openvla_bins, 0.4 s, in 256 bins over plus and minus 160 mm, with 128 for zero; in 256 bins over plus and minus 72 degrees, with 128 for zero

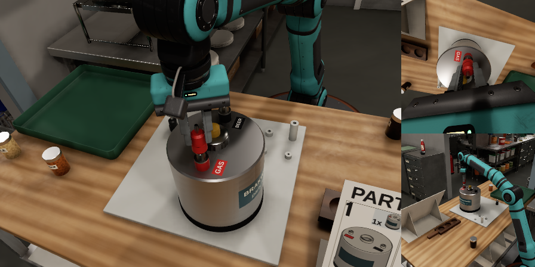R -5 4 527, 11 71 70, -99 14 1, 23. Base. Camera 652, -11 -71 -70

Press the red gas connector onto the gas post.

128 132 132 128 128 128 0 128 128 128
